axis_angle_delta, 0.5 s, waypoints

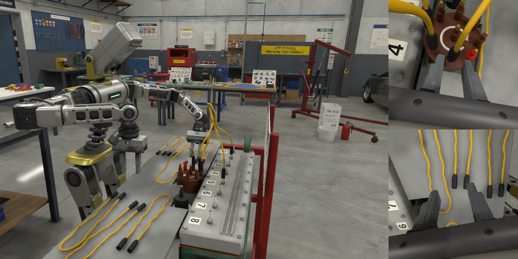R 380 -360 196, 0 0 -100, -99 -11 0, 41. L 490 78 97, 2 -66 -75, -100 -2 0, 27. Base. Camera 829 -1159 610, -26 92 -28, 96 27 2

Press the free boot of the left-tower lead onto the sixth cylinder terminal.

right position: 0.0 0.0 0.0
left position: -4.2 4.5 7.4; rotation: 0.98 0.02 -0.19 8.9
base: 0.0 0.0 0.0
